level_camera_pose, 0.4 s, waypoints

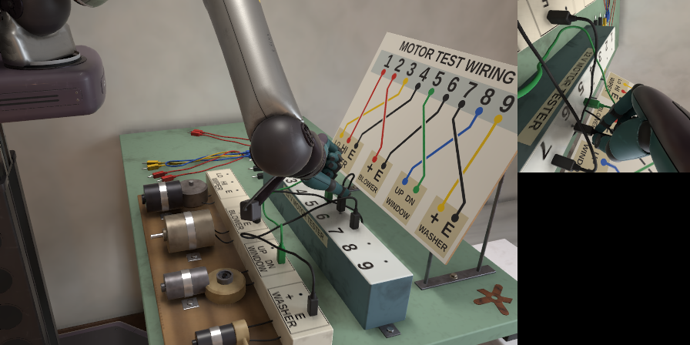R 140 356 685, 75 62 24, -31 0 95, 0, tips 15 38 124, 17 53 126, 6 44 72, -10 40 63, -21 39 57. Base. Camera 489, 0 43 90, 100 0 0
R535589421575562524469500595000t500500500i500500500m500500500r500500500l500500500 B500500500

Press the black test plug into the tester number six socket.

R535591421t501509497i502491497m500500495r500500495l501501497
